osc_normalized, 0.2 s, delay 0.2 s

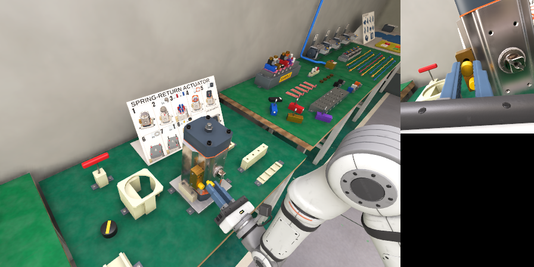R 594 110 913, 98 12 17, 16 -95 -26, 16. Base. Camera 311 390 1451, 61 -46 -65, -54 -84 8

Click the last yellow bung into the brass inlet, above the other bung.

[-0.001, 0.002, -0.001, 0.000, 0.000, 0.007, 1.00, 0.000, 0.000, 0.000]
